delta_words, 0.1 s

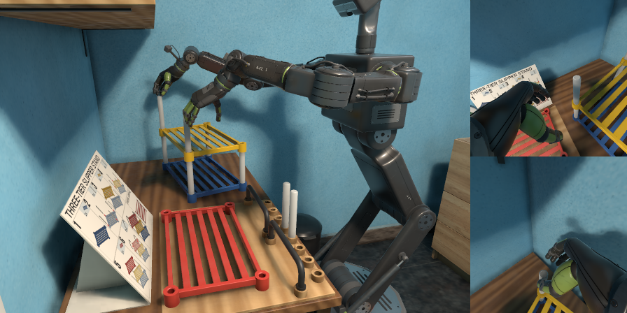R -346 221 1497, -40 86 -33, -64 -1 76, 47, tips 15 16 124, 21 77 125, 4 77 125, -12 75 122, -27 78 109. L -105 243 1053, -6 93 37, 99 0 16, 76, tips 15 -1 125, 21 -92 125, 4 -92 126, -13 -93 122, -27 -93 108. Base. Camera 591, -1 34 94, 100 2 0

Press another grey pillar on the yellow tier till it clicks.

R left 11 up 2 away 13 tipnear 1 tipleft 1 open 1t500500500i500501500m500500500r500503500l500501499 L right 37 down 22 near 31 tipaway 1 cw 1t500500500i500500500m500500500r500500500l500499500 B500500500
